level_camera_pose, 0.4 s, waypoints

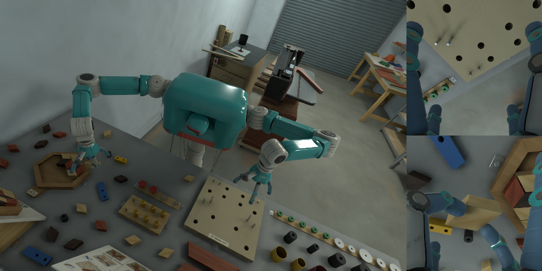R -355 770 577, 0 100 0, -73 0 69, 27, tips 0 -20 111, 82 0 119, 0 20 111, -75 0 122. L 337 656 466, 0 100 -1, -97 0 25, 126, tips 0 73 123, 73 0 123, 0 -73 123, -73 0 123. Base. Camera 893, 13 66 74, 98 -19 0
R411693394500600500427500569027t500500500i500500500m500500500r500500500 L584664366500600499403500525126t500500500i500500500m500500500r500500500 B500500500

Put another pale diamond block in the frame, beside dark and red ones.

R384695397499600500467500594012t500512493m500483489 L584664366500600500403500525126 B501500500
